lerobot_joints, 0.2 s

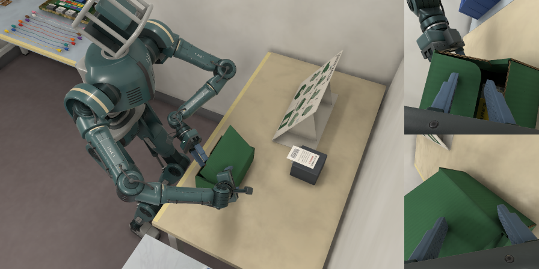R joints 70 31 -88 62 134 -62 -25, 540 -71 107, -12 79 -61, 53 -47 -71, 75. L joints 67 17 -115 119 -20 -80 22, 407 -63 134, 84 -44 -30, -34 -1 -94, 40. Torso joints 413. Base. Camera 855 -837 1361, -32 56 -77, 89 46 -4
{"right_j1.pos": 70.0, "right_j2.pos": 31.0, "right_j3.pos": -87.7, "right_j4.pos": 62.1, "right_j5.pos": 133.8, "right_j6.pos": -62.1, "right_j7.pos": -25.1, "right_grip.pos": 68, "left_j1.pos": 67.2, "left_j2.pos": 17.0, "left_j3.pos": -115.3, "left_j4.pos": 119.2, "left_j5.pos": -20.0, "left_j6.pos": -80.2, "left_j7.pos": 21.8, "left_grip.pos": 36, "t1.pos": 413.4, "forward.pos": 0.0, "left.pos": 0.0, "turn_left.pos": 0.0}

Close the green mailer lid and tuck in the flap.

{"right_j1.pos": 69.5, "right_j2.pos": 31.4, "right_j3.pos": -87.2, "right_j4.pos": 62.7, "right_j5.pos": 132.7, "right_j6.pos": -62.2, "right_j7.pos": -28.4, "right_grip.pos": 68, "left_j1.pos": 68.2, "left_j2.pos": 18.3, "left_j3.pos": -111.0, "left_j4.pos": 121.2, "left_j5.pos": -8.1, "left_j6.pos": -77.2, "left_j7.pos": 20.4, "left_grip.pos": 28, "t1.pos": 413.2, "forward.pos": 0.0, "left.pos": 0.0, "turn_left.pos": 0.0}
